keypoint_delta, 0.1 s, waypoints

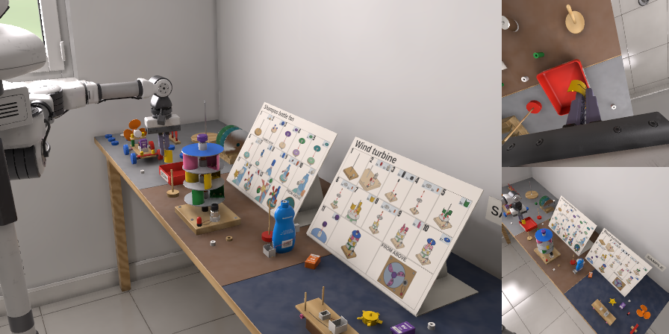R -296 587 1707, 1 100 -1, -93 0 -36, 4. Base. Camera 698, 0 35 94, 100 0 0

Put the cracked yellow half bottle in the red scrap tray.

R518515526505500504496500500 B500500500
